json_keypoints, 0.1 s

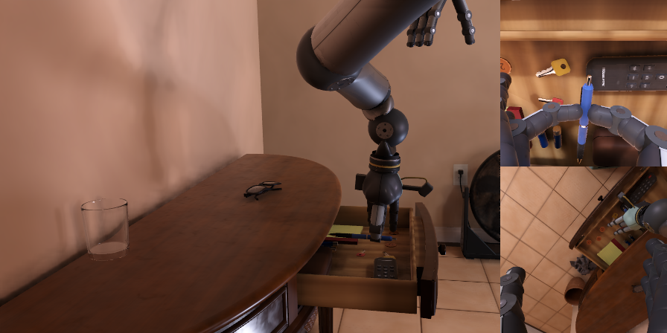R 544 -199 1075, 0 0 -100, 0 100 0, 126, tips 0 -75 145, 23 74 147, 0 74 147, -23 74 147. L 548 -15 675, 11 2 -99, -64 76 -5, 4, tips 0 13 129, 23 -82 143, 0 -9 130, -23 -86 142. Camera -256 715 1043, 86 -47 -19, -49 -87 -5
{"right": {"points": [544.2, -198.9, 1194.9, 544.0, -272.0, 1074.9, 543.9, -125.9, 1074.9], "thumb": [0.0, -75.3, 145.1], "index": [23.0, 73.6, 146.7], "middle": [0.0, 73.6, 146.7], "ring": [-23.0, 73.6, 146.7]}, "left": {"points": [534.8, -18.1, 794.6, 539.8, -6.0, 674.7, 555.3, -24.4, 675.9], "thumb": [0.0, 13.3, 128.6], "index": [23.0, -82.2, 143.5], "middle": [0.0, -8.5, 130.3], "ring": [-23.0, -85.5, 142.2]}}

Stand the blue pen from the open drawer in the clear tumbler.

{"right": {"points": [544.2, -198.7, 1194.8, 544.1, -271.9, 1074.9, 544.0, -125.8, 1074.7]}, "left": {"points": [520.1, -32.7, 801.2, 526.2, -21.9, 681.5, 539.1, -37.2, 682.4], "thumb": [0.0, 10.0, 126.8], "index": [23.0, -81.2, 144.0], "middle": [0.0, -3.2, 127.6], "ring": [-23.0, -89.3, 139.6]}}
